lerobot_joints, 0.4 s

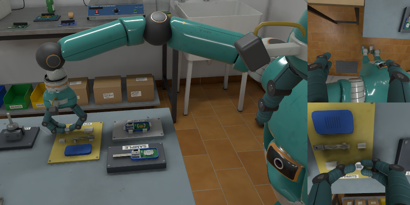R joints 128 53 -105 53 116 -81 22, 674 -246 14, 0 0 -100, 100 3 0, 10, tips 0 -15 130, 12 12 131, -12 12 132. L joints 164 86 -76 114 -38 115 -13, 301 219 310, 0 0 -100, 0 -100 0, 126, tips 0 75 145, 12 -74 147, -12 -74 147. Torso joints 356. Base. Camera 467 421 507, -7 -85 -53, -100 9 -2
{"right_j1.pos": 127.6, "right_j2.pos": 52.5, "right_j3.pos": -104.6, "right_j4.pos": 53.1, "right_j5.pos": 115.6, "right_j6.pos": -81.2, "right_j7.pos": 21.8, "right_grip.pos": 8, "right_thumb_x.pos": 0.0, "right_thumb_y.pos": -15.1, "right_thumb_z.pos": 130.5, "right_index_x.pos": 11.5, "right_index_y.pos": 12.3, "right_index_z.pos": 131.3, "right_middle_x.pos": -11.5, "right_middle_y.pos": 11.7, "right_middle_z.pos": 131.5, "left_j1.pos": 163.7, "left_j2.pos": 86.0, "left_j3.pos": -76.1, "left_j4.pos": 114.1, "left_j5.pos": -37.5, "left_j6.pos": 115.1, "left_j7.pos": -13.4, "left_grip.pos": 100, "left_thumb_x.pos": 0.0, "left_thumb_y.pos": 75.1, "left_thumb_z.pos": 145.4, "left_index_x.pos": 11.5, "left_index_y.pos": -74.1, "left_index_z.pos": 146.5, "left_middle_x.pos": -11.5, "left_middle_y.pos": -74.1, "left_middle_z.pos": 146.5, "t1.pos": 355.8, "forward.pos": 0.0, "left.pos": 0.0, "turn_left.pos": 0.0}

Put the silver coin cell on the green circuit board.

{"right_j1.pos": 127.6, "right_j2.pos": 52.5, "right_j3.pos": -104.6, "right_j4.pos": 53.2, "right_j5.pos": 115.6, "right_j6.pos": -81.2, "right_j7.pos": 21.8, "right_grip.pos": 0, "right_thumb_x.pos": 0.0, "right_thumb_y.pos": -11.7, "right_thumb_z.pos": 127.2, "right_index_x.pos": 11.5, "right_index_y.pos": 10.2, "right_index_z.pos": 129.3, "right_middle_x.pos": -11.5, "right_middle_y.pos": 9.7, "right_middle_z.pos": 129.9, "left_j1.pos": 163.7, "left_j2.pos": 86.0, "left_j3.pos": -76.1, "left_j4.pos": 114.1, "left_j5.pos": -37.5, "left_j6.pos": 115.1, "left_j7.pos": -13.4, "left_grip.pos": 100, "left_thumb_x.pos": 0.0, "left_thumb_y.pos": 75.1, "left_thumb_z.pos": 145.4, "left_index_x.pos": 11.5, "left_index_y.pos": -74.1, "left_index_z.pos": 146.5, "left_middle_x.pos": -11.5, "left_middle_y.pos": -74.1, "left_middle_z.pos": 146.5, "t1.pos": 355.8, "forward.pos": -0.1, "left.pos": 0.2, "turn_left.pos": 0.0}
